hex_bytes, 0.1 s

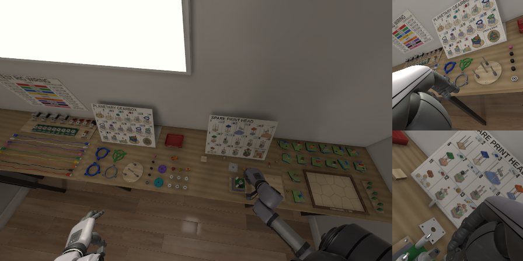R 293 839 199, 3 99 10, -15 -10 98, 1, tips 16 39 124, 21 53 125, 5 56 125, -12 43 55, -28 40 51. L -380 690 -34, 0 100 0, 47 0 -88, 96, tips 15 12 123, 26 -105 124, 5 -106 125, -16 -106 122, -40 -102 103. Base. Head -28 58. Camera 961, 0 85 53, 100 0 0

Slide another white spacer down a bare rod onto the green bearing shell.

8007FE814800800800FFF800800800800800800800800800800800800800800800800800800800800800000800800800800800800800800800800800800800800800800800800800800
